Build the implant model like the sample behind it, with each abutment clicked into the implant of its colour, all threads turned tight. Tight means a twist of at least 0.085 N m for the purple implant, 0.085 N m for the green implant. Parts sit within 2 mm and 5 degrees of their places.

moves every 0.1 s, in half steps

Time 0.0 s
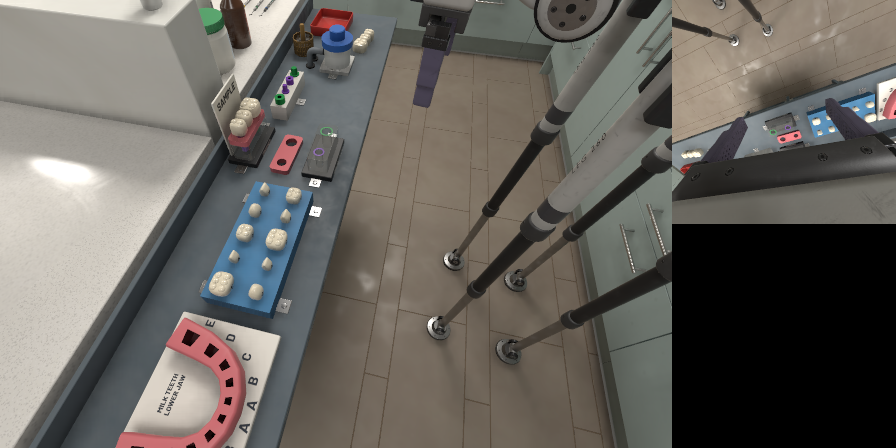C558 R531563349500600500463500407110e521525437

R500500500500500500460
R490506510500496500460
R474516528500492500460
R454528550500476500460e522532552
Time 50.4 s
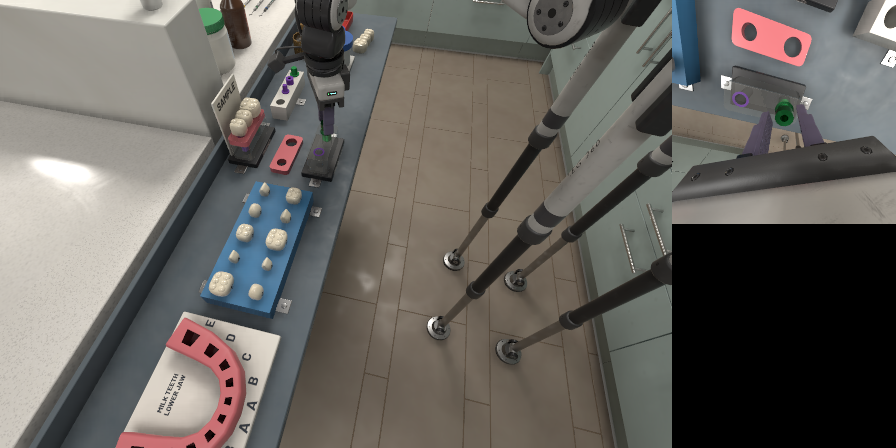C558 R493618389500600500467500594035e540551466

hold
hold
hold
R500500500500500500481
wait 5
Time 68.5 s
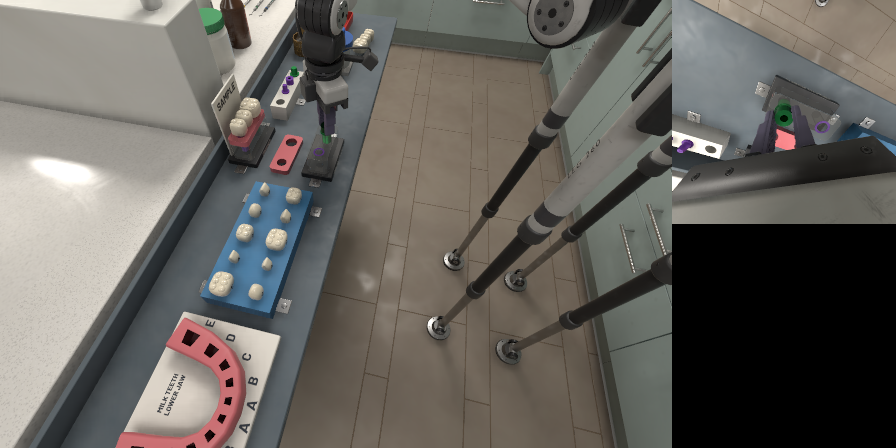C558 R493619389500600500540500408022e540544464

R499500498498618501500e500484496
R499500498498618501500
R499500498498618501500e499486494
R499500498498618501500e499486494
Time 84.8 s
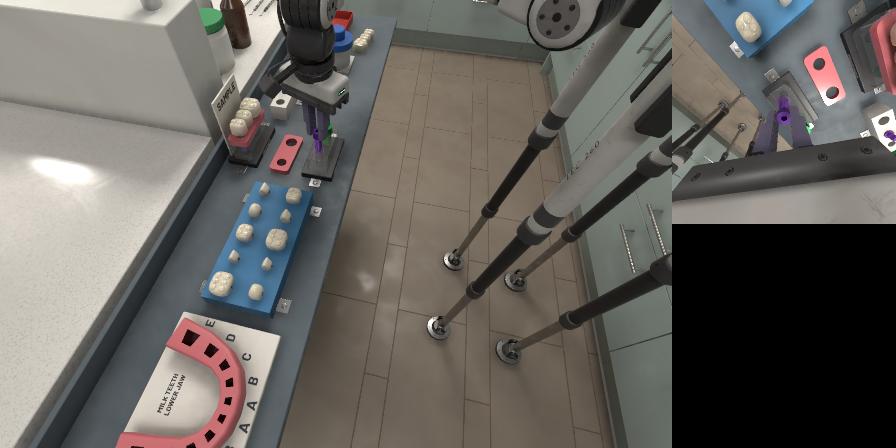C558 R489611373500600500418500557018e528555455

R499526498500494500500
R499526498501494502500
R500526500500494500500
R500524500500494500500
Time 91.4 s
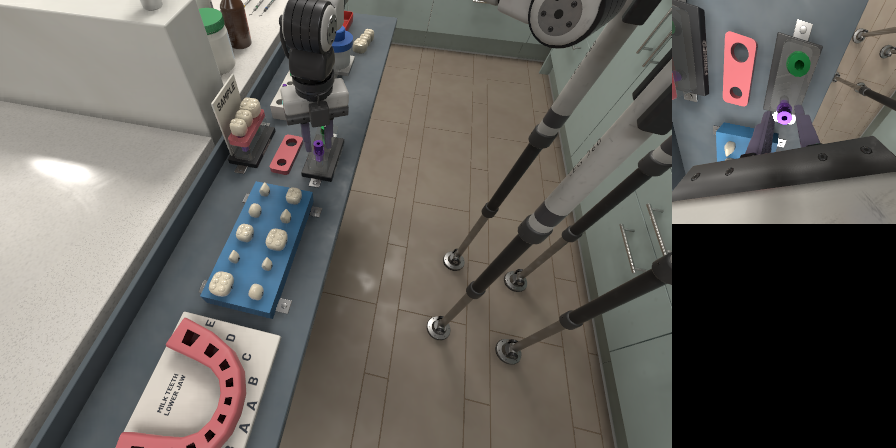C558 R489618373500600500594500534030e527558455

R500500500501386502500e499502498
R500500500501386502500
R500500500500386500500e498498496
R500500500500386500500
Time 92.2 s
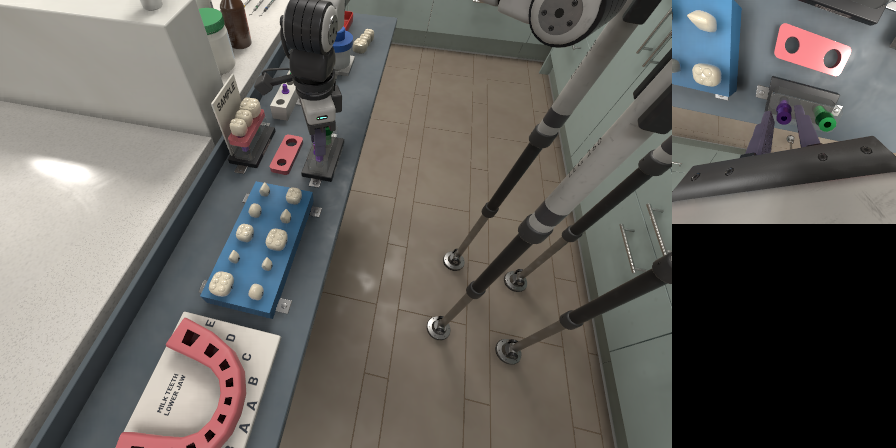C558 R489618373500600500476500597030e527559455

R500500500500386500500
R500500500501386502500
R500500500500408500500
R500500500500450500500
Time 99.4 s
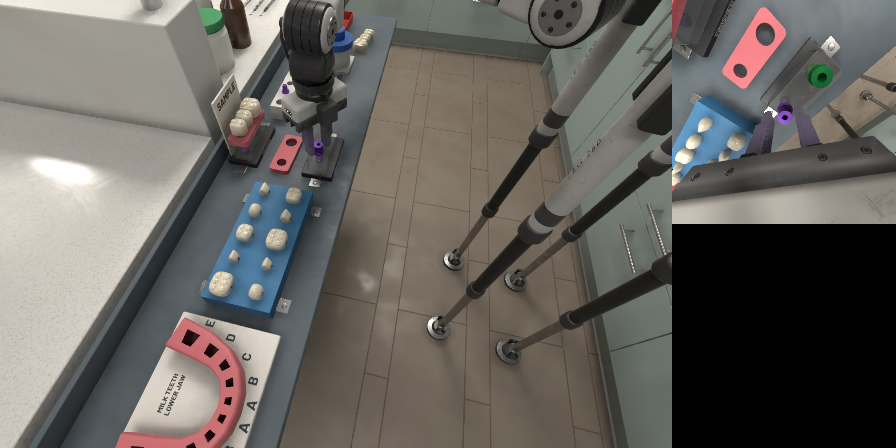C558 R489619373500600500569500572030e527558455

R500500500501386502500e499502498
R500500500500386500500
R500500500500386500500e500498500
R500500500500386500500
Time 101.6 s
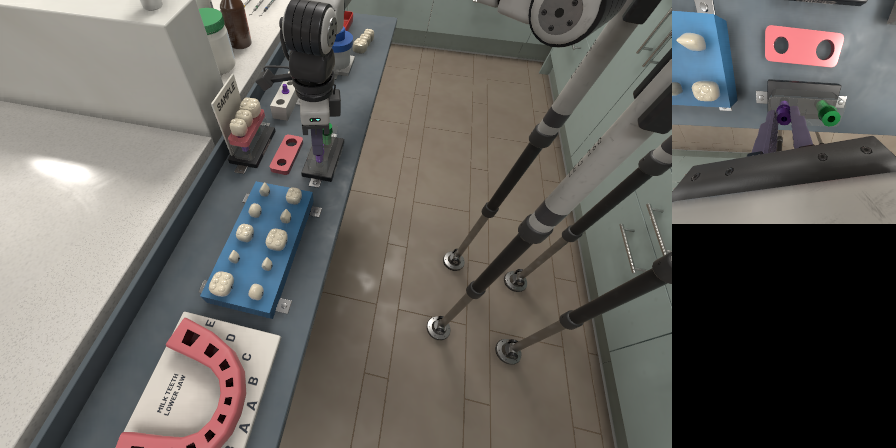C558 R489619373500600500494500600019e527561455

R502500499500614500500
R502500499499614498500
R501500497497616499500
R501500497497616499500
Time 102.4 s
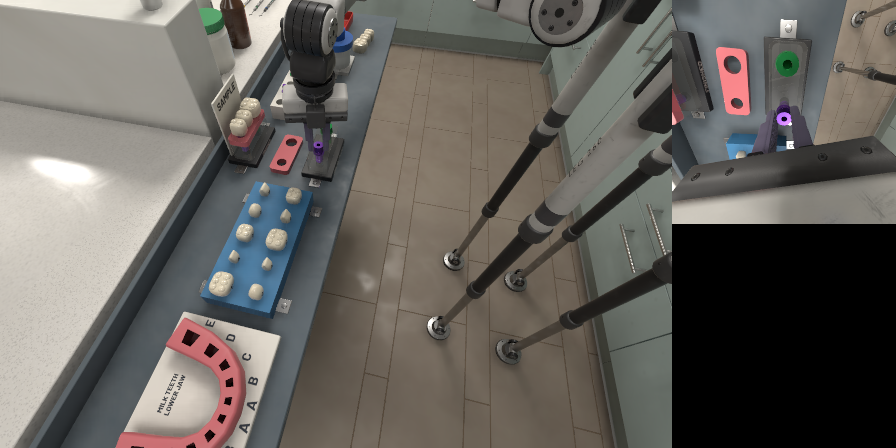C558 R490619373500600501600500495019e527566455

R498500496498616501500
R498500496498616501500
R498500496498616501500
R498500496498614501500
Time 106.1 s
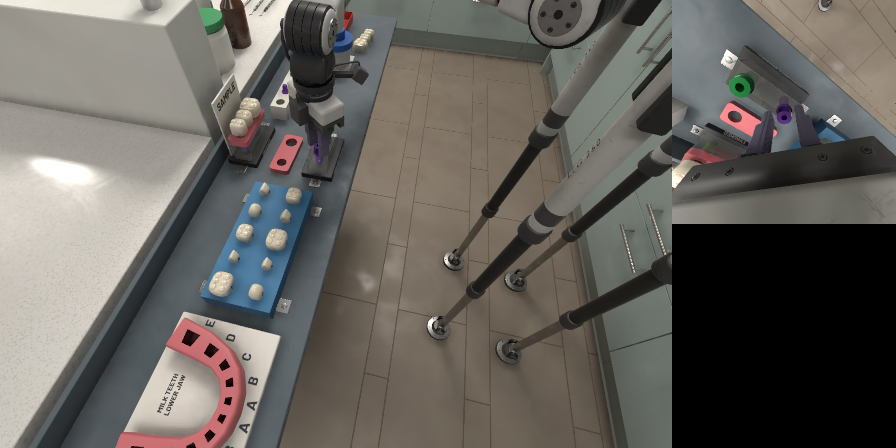C558 R489619373500600500567500426030e528558455

R500500500501382502500e498498496
R500500500500382500500
R500500500500384500500e498498496
R500500500500384500500
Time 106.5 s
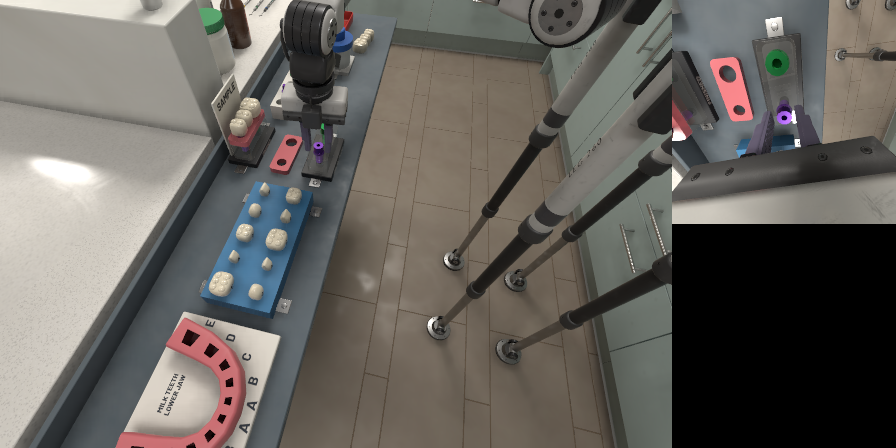C558 R489619373500600500600500497030e527559455

R500500500501382502500e499498498
R500500500501382502500
R500500500501382502500e500498500
R500500500500382500500
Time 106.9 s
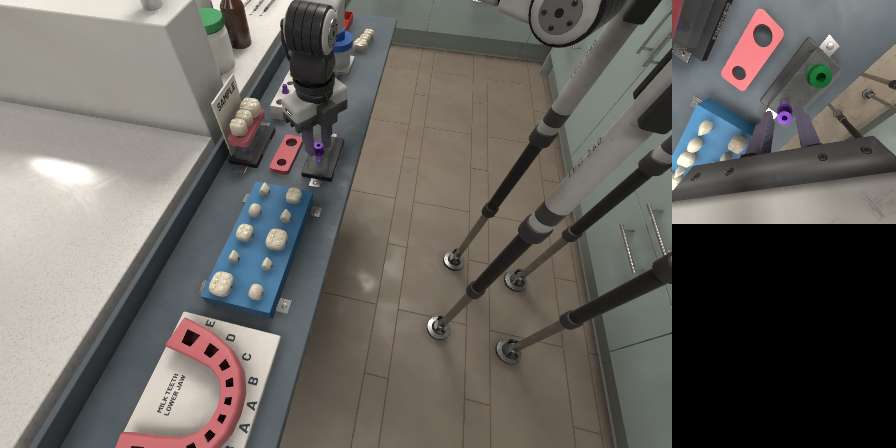C558 R489619373500600500578500563030e527559455

R500500500500382500500
R500502500500384500500
R500500500501384502500
R500500500501382502500
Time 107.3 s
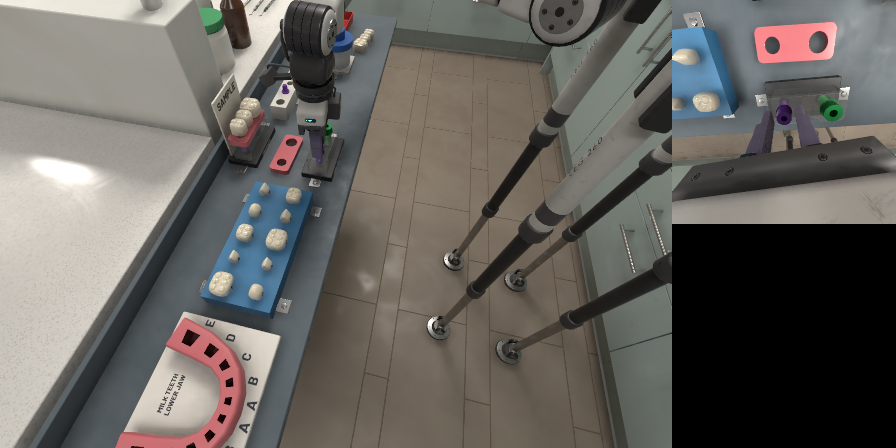C558 R489619373500600500499500600030e527560455

R500500500501382502500
R500500500500390500500
R500500500500428500500
R500500500500468500500
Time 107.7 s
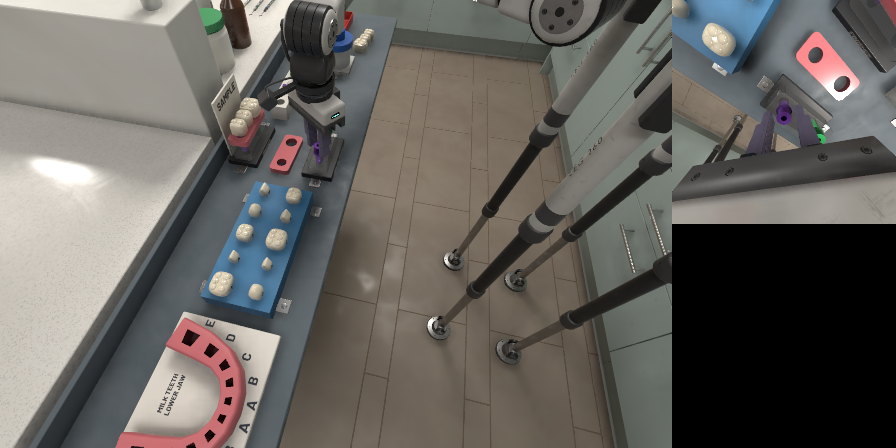C558 R489619373500600500437500578030e527562455

R500500500
hold
hold
R500500500500502500482
hold
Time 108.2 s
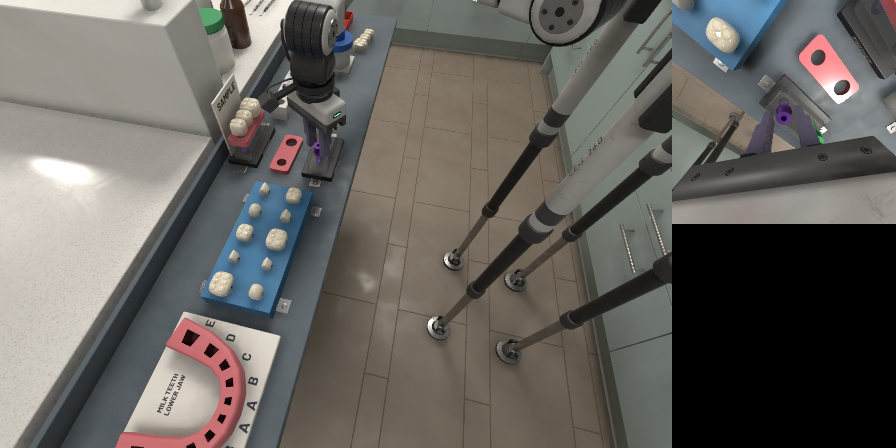C558 R489619373500600500433500574030e527562455

hold
hold
hold
hold
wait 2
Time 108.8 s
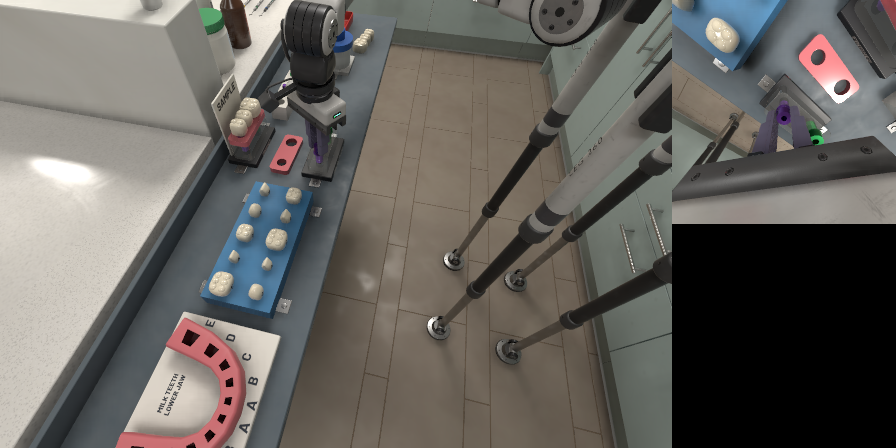C558 R489619373500600500433500574018e527562455

R500500500500522500490
R500500500500564500500
R500500500500600500500
R500500500499614498500
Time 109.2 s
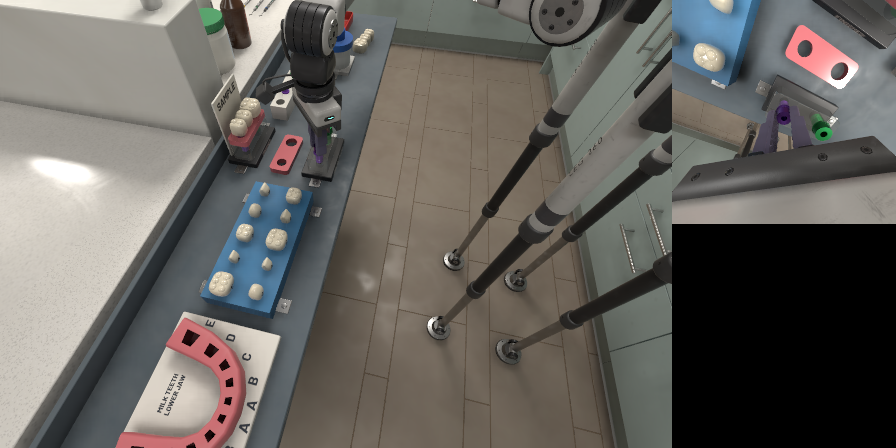C558 R489619373500600500464500593018e527563455

R500500500499614498500
R500500500500614500500
R500500500500616500500
R500500500500616500500
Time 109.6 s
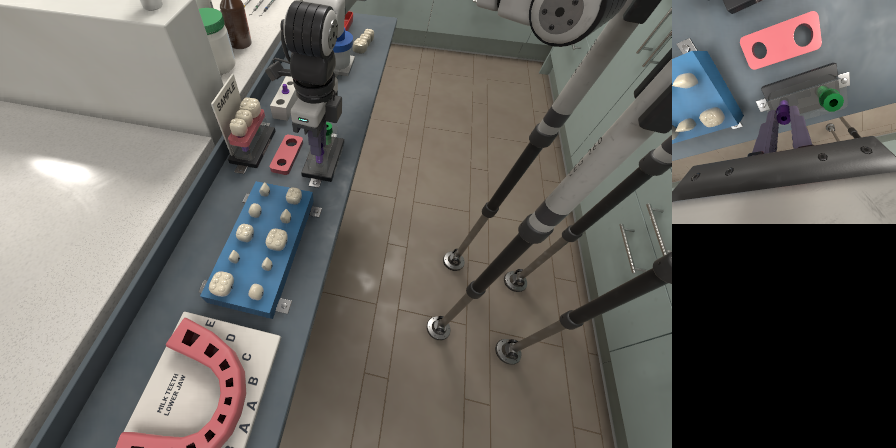C558 R489619373500600500541500591018e527566455

R500500500499614498500
R499500498499614498500
R499500498500616500500
R499500498500616500500
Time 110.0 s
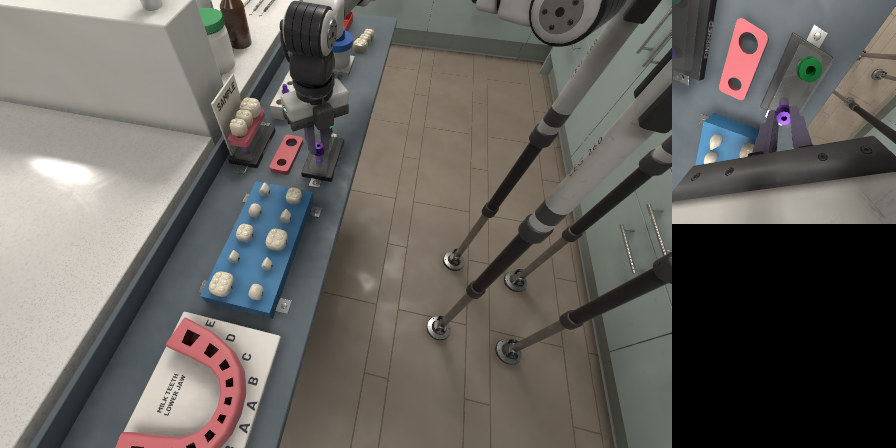C558 R490619373501600500590499544018e527569455

R499500498500614500500
R499500498498614501500
R499500498498614501500
R499500498500616500500
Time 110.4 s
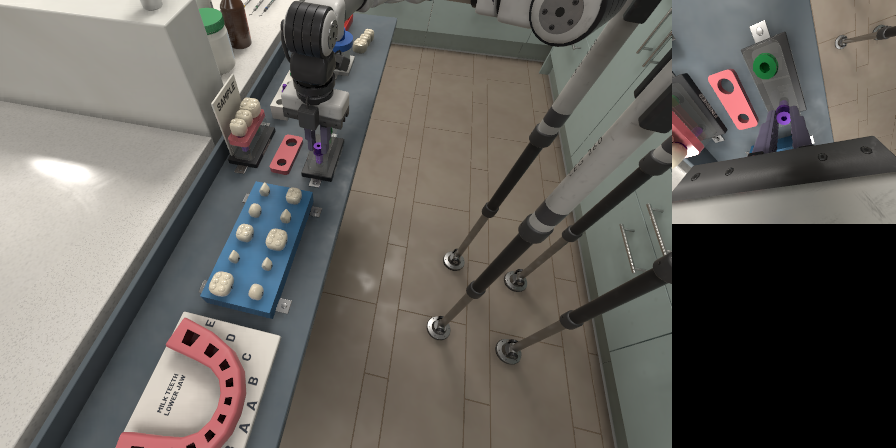C558 R490620373500600500591500459018e528573454

R499500498500616500500e496404509
R499500498498616501500
R497500499498618501500
R497500499500616500500
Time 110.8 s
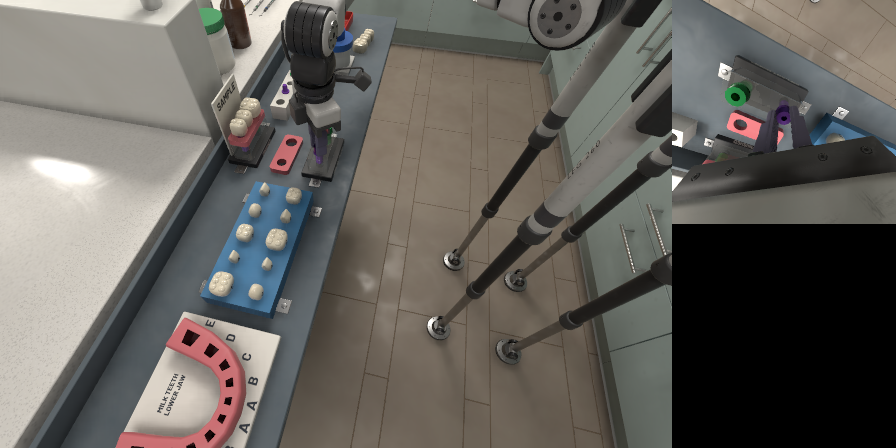C558 R490620373500600500534500406018e527562455

R497500499500614500500
R497500499498614501500
R497500499498616501500
R497500499500616500500
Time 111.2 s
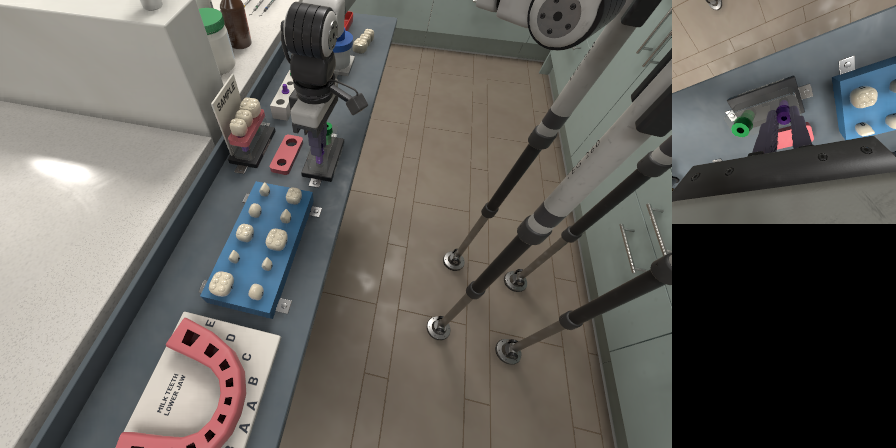C558 R490620373500600500458500409018e527564455

R497500499500616500500
R497500499498614501500
R497500499498592501500
R497500499498550501500
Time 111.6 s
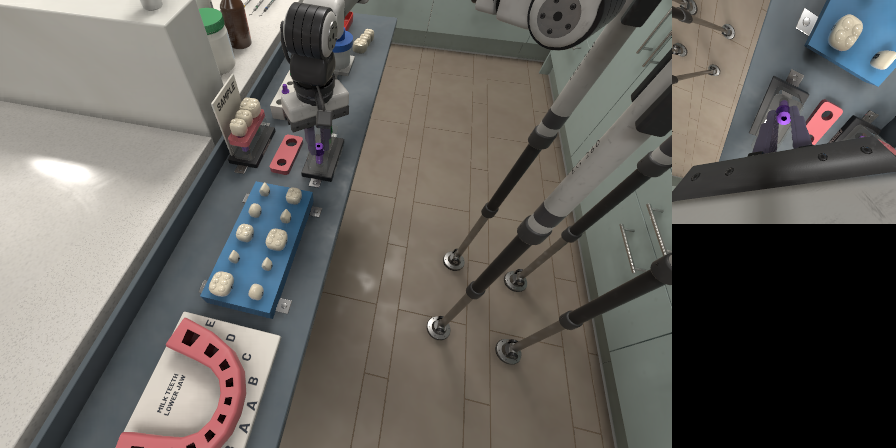C558 R490620373500600500410500456018e527567455

Re498424501
hold
Re498420501
Re498420501
Re498420501
Re498420501
Re498420501
Re498420501
R497500499500498500512
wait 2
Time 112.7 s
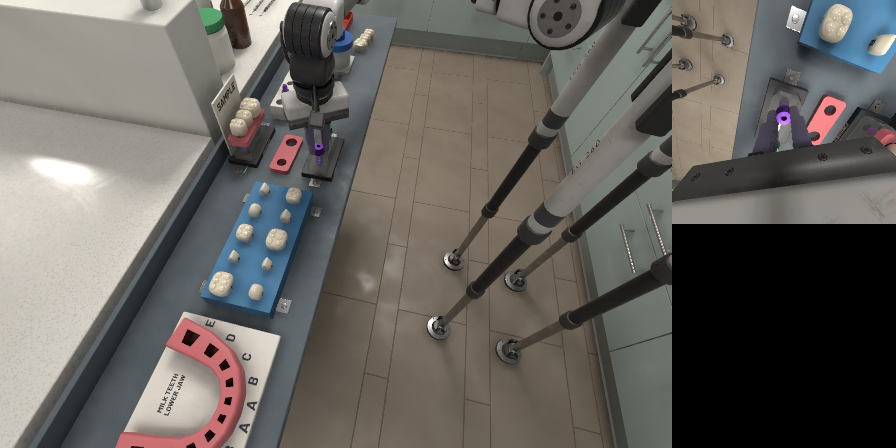C558 R490620373501600500405501469018e527568455

hold
R500500500
hold
R501500502500492500500
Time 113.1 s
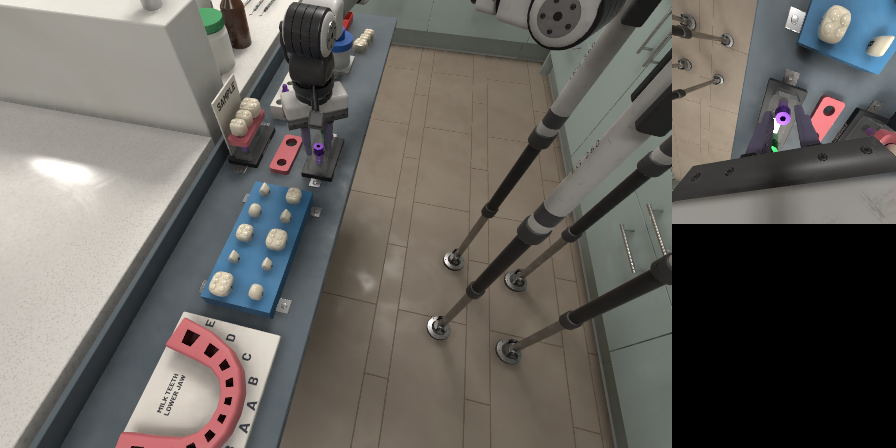C558 R489620373500600500405500468030e527568455

R500500500500454500500
R500500500500412500500
R500500500501388502500
R500500500501382502500
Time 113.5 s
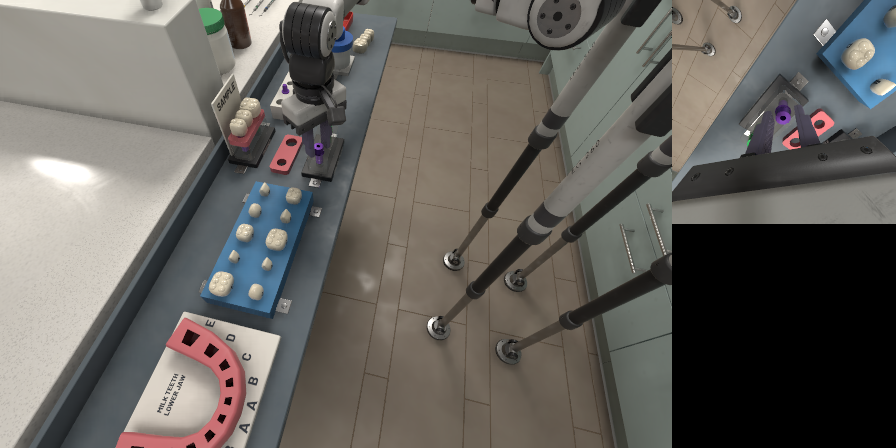C558 R489620373500600500431500427030e527568455

R500500500500380500500
R500500500500380500500
R500500500500380500500
R502500499500380500500
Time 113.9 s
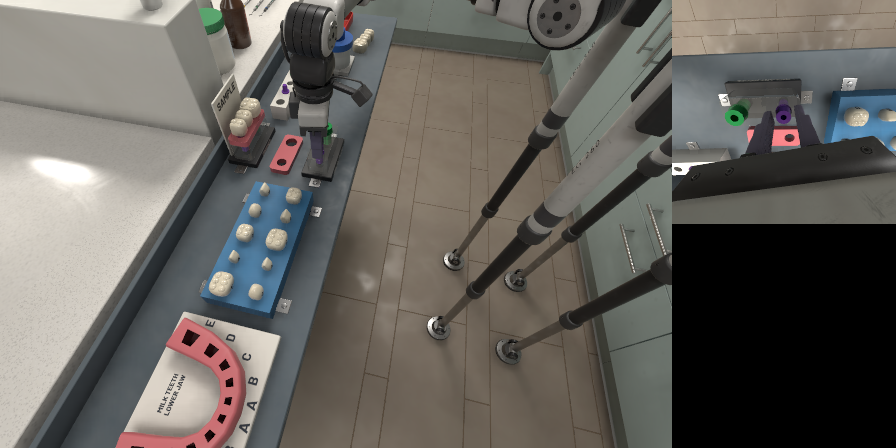C558 R489620373500600500506500400030e527569455

R500500500500380500500
R500500500500380500500
R500500500501380502500
R500500500501380502500
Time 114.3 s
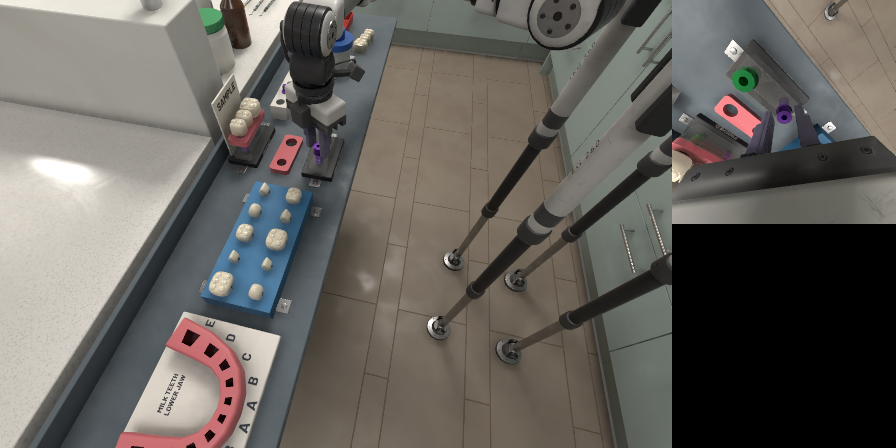C558 R489620373500600500578500437030e527569455

R500500500501380502500
R500500500500382500500
R500500500500382500500
R500500500500380500500
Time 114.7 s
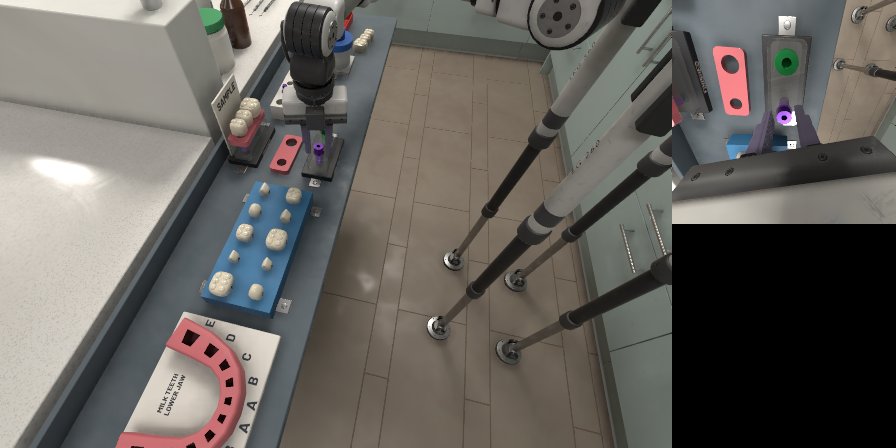C558 R489620373500600500599500513030e528570455

R500500500501380502500
R500500500501380502500
R500500500501380502500
R500500500500380500500
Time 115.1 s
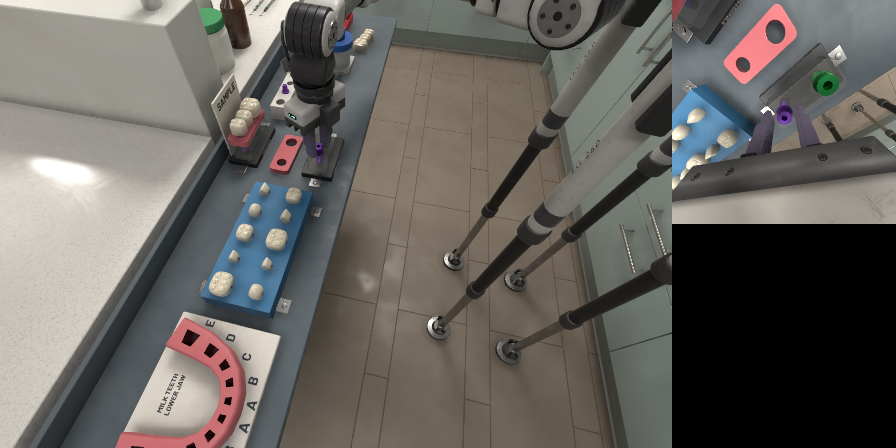C558 R489620373500600500565500576030e528570455

R500500500500380500500
R500500500500380500500
R500500500501380502500
R500500500501380502500
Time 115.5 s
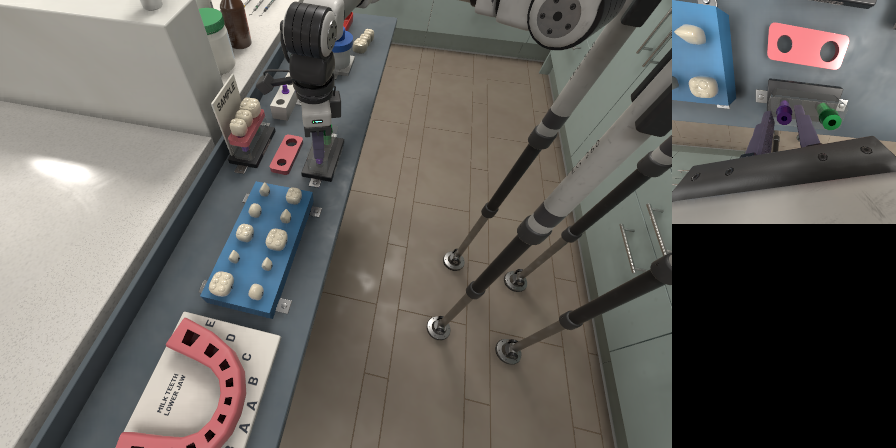C558 R489620373500600500479500598030e527570455

R500500500501380502500
R500500500500388500500
R500500500500426500500
hold
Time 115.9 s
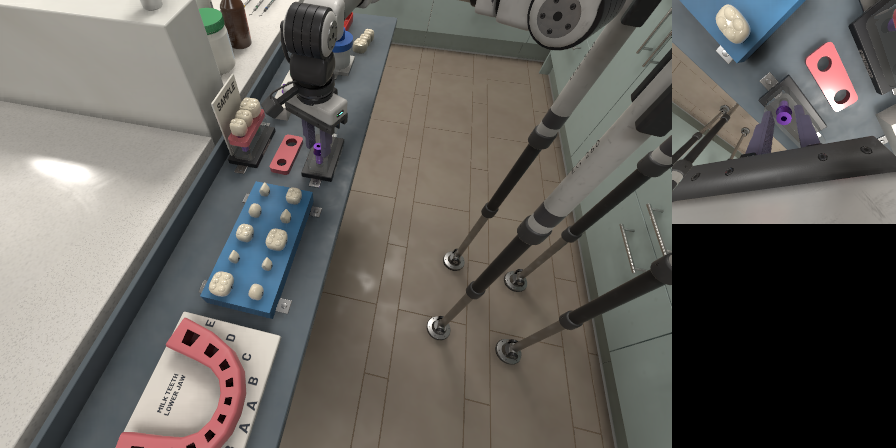C558 R489620373500600500420500560030e527570455

hold
R500500500500500500500
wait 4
R500500500500500500483
hold
hold
hold
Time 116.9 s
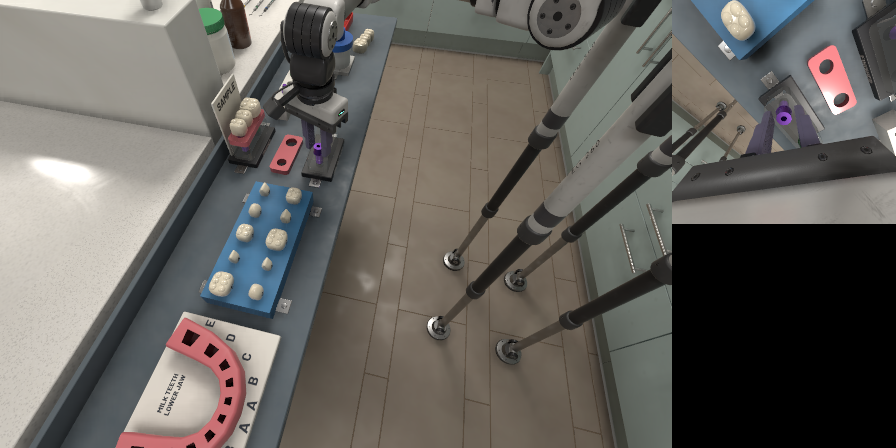C558 R489620373500600500418500558024e527570455

hold
hold
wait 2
R500500500500524500490
R500500500500568500500
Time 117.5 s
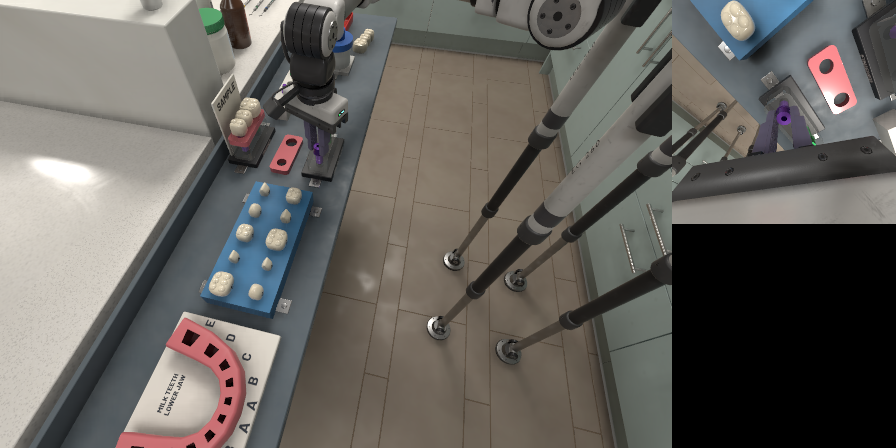C558 R489620373500600500421500561018e527570455

R500500500500602500500
R500500500500614500500e499504498
R500500500500616500500
R500500500499616498500
